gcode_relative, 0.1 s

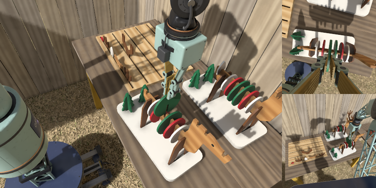R 648 -333 341, 0 0 -100, 10 -99 0, 7. Base. Camera 336 -698 875, 31 57 -76, 89 -46 1

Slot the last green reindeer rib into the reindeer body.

G91 G1 X0.1 Y0.0 Z-6.9 A0.0 B0.0 C0.0 S0.0
